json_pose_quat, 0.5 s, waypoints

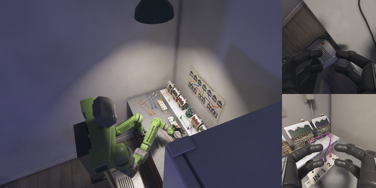R 617 -48 173, 67 -66 -34, -70 -72 0, 21, tips 19 -19 130, 18 19 131, -18 19 131, -18 -19 131. L 302 190 52, 0 0 -100, 77 -64 -1, 25, tips 18 20 131, 18 -21 131, -18 -21 131, -18 21 130. Base. Camera 81 -713 1532, 20 67 -71, 93 -35 -7
{"right": {"position": [0.617, -0.048, 0.173], "rotation": [0.217, 0.758, -0.309, 0.531], "gripper": 0.021, "thumb": [0.019, -0.019, 0.130], "index": [0.018, 0.019, 0.131], "middle": [-0.018, 0.019, 0.131], "ring": [-0.018, -0.019, 0.131]}, "left": {"position": [0.302, 0.190, 0.052], "rotation": [0.003, -0.905, -0.426, 0.001], "gripper": 0.025, "thumb": [0.018, 0.020, 0.131], "index": [0.018, -0.021, 0.131], "middle": [-0.018, -0.021, 0.131], "ring": [-0.018, 0.021, 0.130]}, "base": [0.000, 0.000, 0.000]}

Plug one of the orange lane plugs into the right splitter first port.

{"right": {"position": [0.617, -0.051, 0.173], "rotation": [0.216, 0.758, -0.310, 0.531], "gripper": 0.022, "thumb": [0.019, -0.019, 0.131], "index": [0.018, 0.018, 0.130]}, "left": {"position": [0.302, 0.188, 0.053], "rotation": [0.004, -0.905, -0.426, 0.000], "middle": [-0.018, -0.021, 0.130]}, "base": [0.000, 0.026, 0.000]}
